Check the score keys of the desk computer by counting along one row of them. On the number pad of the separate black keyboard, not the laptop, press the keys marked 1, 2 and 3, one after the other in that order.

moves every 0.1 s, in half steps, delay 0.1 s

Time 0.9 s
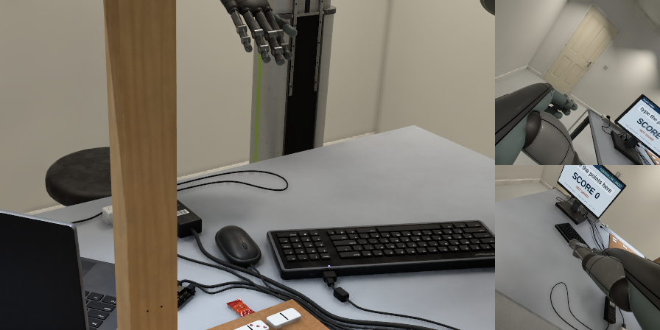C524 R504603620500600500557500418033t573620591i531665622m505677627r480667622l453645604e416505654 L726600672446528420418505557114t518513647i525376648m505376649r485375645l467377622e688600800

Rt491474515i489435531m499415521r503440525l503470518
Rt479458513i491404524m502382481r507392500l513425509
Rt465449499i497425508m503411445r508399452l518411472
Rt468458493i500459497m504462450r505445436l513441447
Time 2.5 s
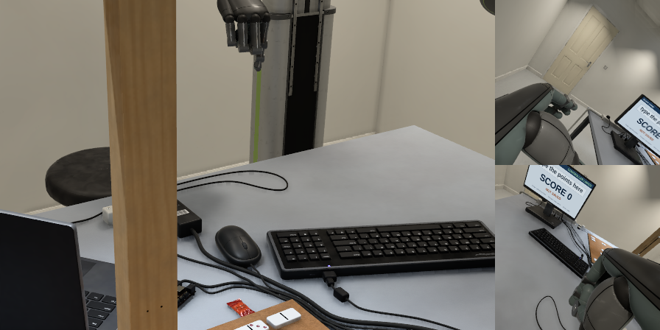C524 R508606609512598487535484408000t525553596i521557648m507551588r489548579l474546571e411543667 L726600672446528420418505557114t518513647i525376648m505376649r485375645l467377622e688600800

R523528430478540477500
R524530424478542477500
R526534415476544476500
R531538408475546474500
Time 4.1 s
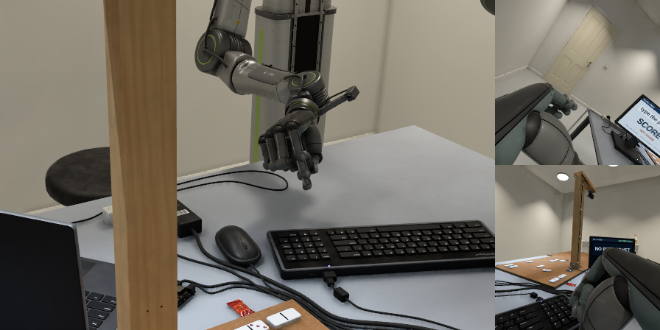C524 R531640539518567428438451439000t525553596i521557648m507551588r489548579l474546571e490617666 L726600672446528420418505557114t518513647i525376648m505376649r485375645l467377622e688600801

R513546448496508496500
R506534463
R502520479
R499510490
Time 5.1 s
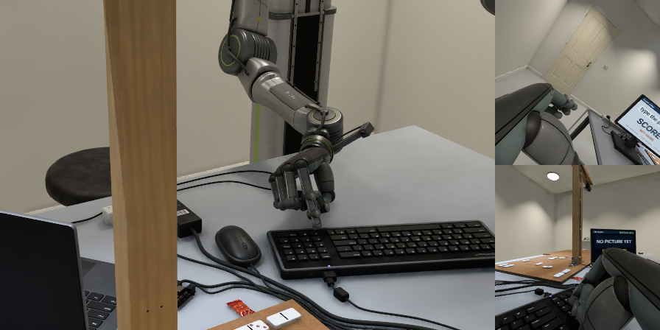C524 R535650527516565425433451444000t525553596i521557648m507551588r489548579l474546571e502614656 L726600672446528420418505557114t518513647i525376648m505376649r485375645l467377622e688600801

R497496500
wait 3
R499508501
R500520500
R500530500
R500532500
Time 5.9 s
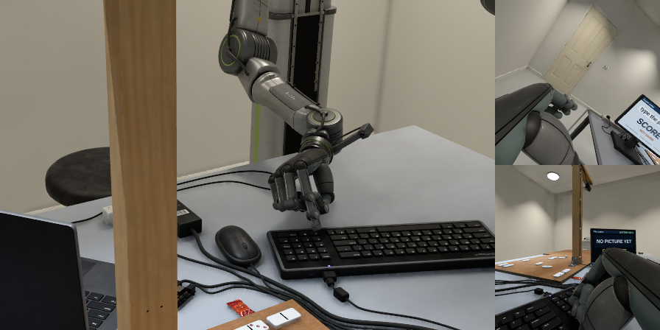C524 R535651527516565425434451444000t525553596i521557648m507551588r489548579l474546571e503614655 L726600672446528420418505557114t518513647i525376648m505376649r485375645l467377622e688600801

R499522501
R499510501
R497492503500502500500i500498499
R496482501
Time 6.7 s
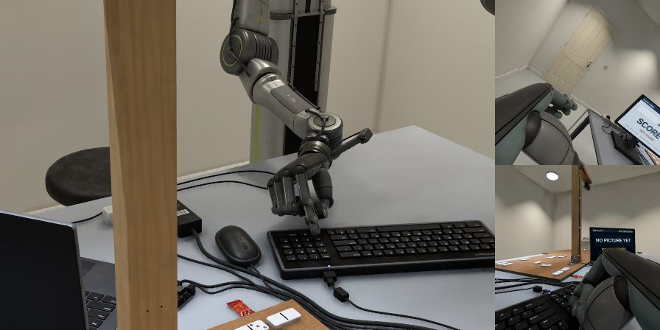C524 R533652526515565425433451444000t525553596i521555647m507551588r489548579l474546571e503614655 L726600672446528420418505557114t518513647i525376648m505376649r485375645l467377622e688600801

R482516498i500501500
R490522498i500502501
R496518499
R499506501i499502501
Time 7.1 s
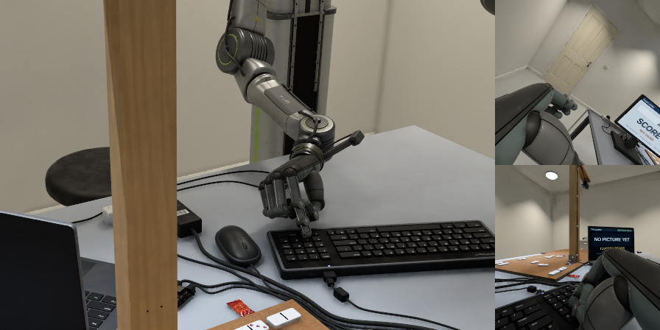C524 R530654526515565425433451444000t525553596i521556648m507551588r489548579l474546571e501613655 L726600672446528420418505557114t518513647i525376648m505376649r485375645l467377622e688600801

R499492501i500499500
R496482501
R487476498
R477478497
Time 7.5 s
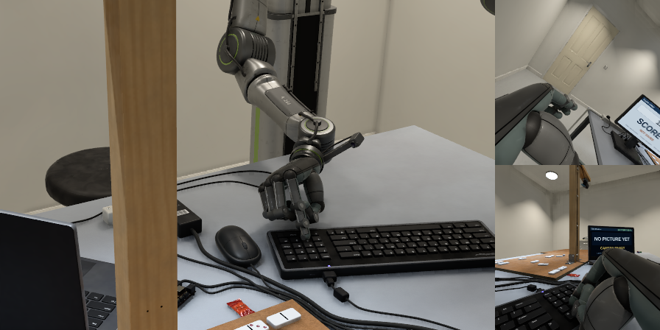C524 R530654526515565425433451444000t525553596i521557648m507551588r489548579l474546571e501613655 L726600672446528420418505557114t518513647i525376648m505376649r485375645l467377622e688600801

R472488497
R475502497
R482516498
R489524500
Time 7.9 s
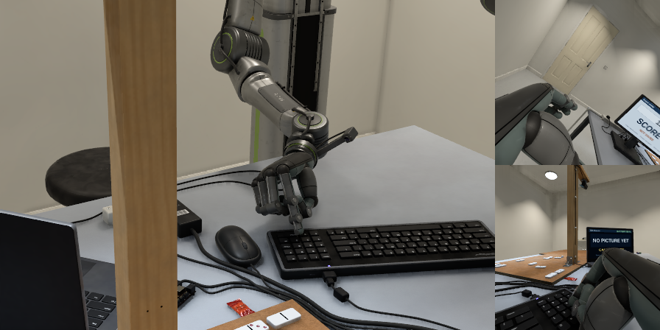C524 R527652525515565425433451444000t525553596i521557648m507551588r489548579l474546571e498613655 L726600672446528420418505557114t518513647i525376648m505376649r485375645l467377622e688600801

R496518501
R499506501
R499484501
R499468501
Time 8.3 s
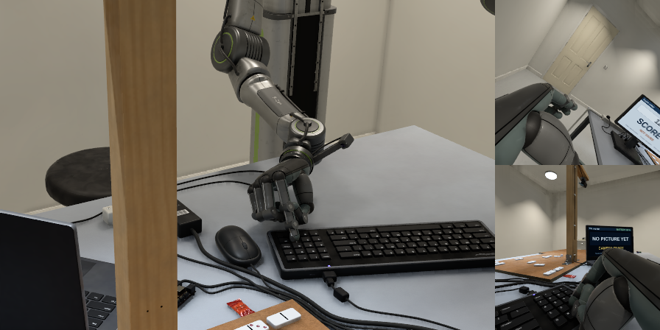C524 R526655525515564425433451444000t525553596i521557648m507551588r489548579l474546571e498613654 L726600672446528420418505557114t518513647i525376648m505376649r485375645l467377622e688600801

R499466501
hold
R499490501
hold
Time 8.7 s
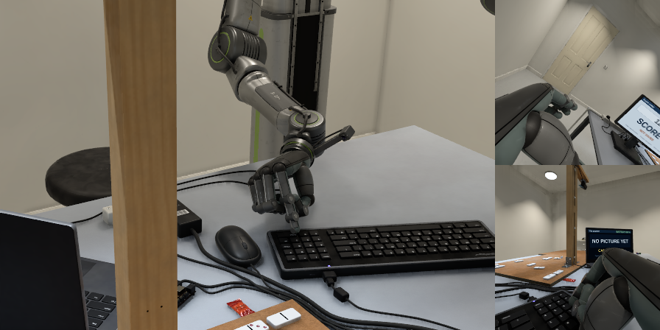C524 R525651525515565425433451444000t525553596i521557648m507551588r489548579l474546571e497613655 L726600672446528420418505557114t518513647i525376648m505376649r485375645l467377622e688600801

hold
R497474508497498500500
R494448520496498499500
R491420539493498498500
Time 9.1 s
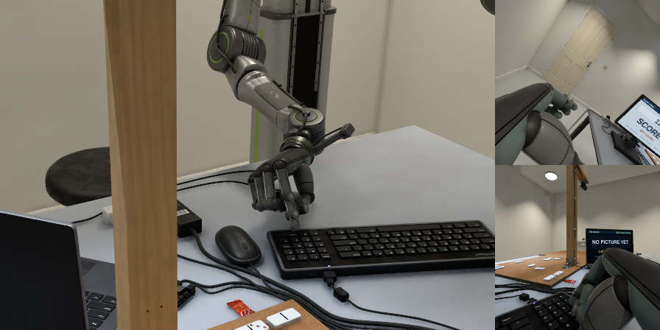C524 R525649525515564425433451444000t525553596i521557648m507551588r489548579l474546571e496613655 L726600672446528420418505557114t518513647i525376648m505376649r485375645l467377622e688600801

R487404558493500498500
R484400575493500498500
R481402586493500498500
R481416589493500498500
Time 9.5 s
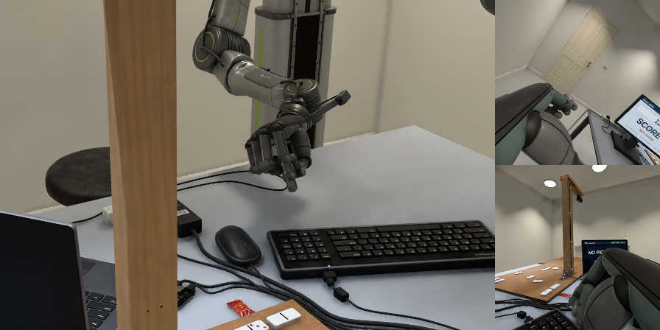C524 R523634535516562423433449446000t525553596i521557648m507551588r489548579l474546571e487615662 L726600672446528420418505557114t518513647i525376648m505376649r485375645l467377622e688600801

R482434582493500498500
R487458555
R493478530
hold
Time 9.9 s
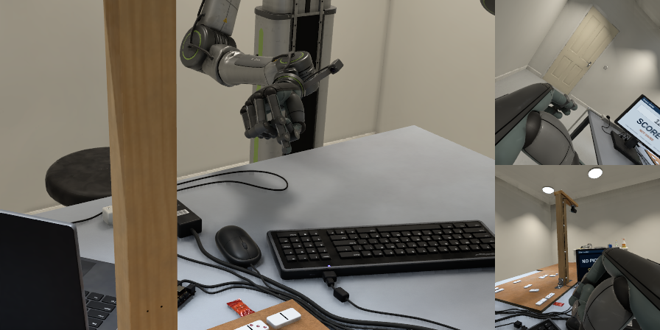C524 R521624546516559421433448448000t525553596i521557648m507551588r489548579l474546571e479617671 L726600672446528420418505557114t518513647i525376648m505376649r485375645l467377622e688600801

hold
hold
hold
hold
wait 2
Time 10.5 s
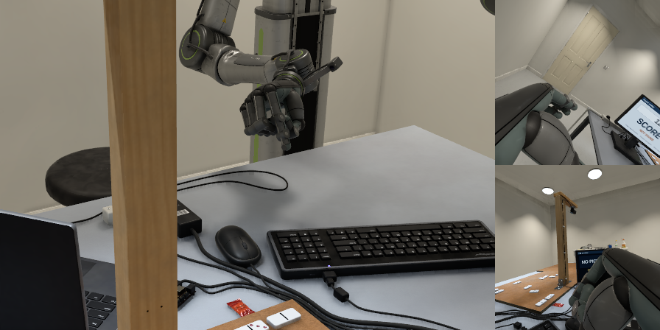C524 R521623547516559421433448448000t525553596i521557648m507551588r489548579l474546571e479617672 L726600672446528420418505557114t518513647i525376648m505376649r485375645l467377622e688600801

R500500503
hold
hold
R499498501
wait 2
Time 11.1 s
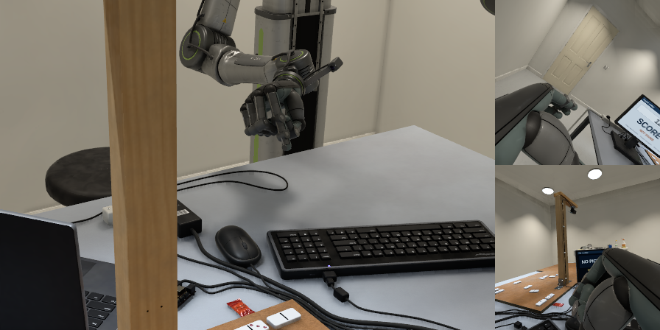C524 R521623547516559421433448448000t525553596i521557648m507551588r489548579l474546571e479617672 L726600672446528420418505557114t518513647i525376648m505376649r485375645l467377622e688600801

hold
hold
hold
hold
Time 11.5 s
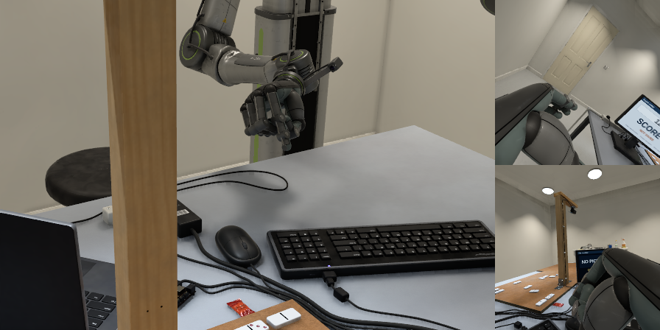C524 R521623547516559421433448448000t525553596i521557648m507551588r489548579l474546571e479617672 L726600672446528420418505557114t518513647i525376648m505376649r485375645l467377622e688600801

hold
hold
hold
hold
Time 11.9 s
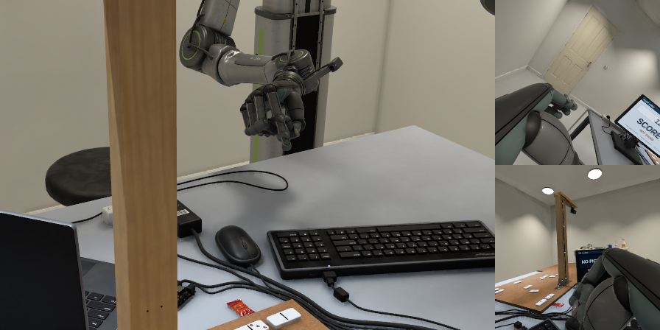C524 R521623547516559421433448448000t525553596i521557648m507551588r489548579l474546571e479617672 L726600672446528420418505557114t518513647i525376648m505376649r485375645l467377622e688600801

done
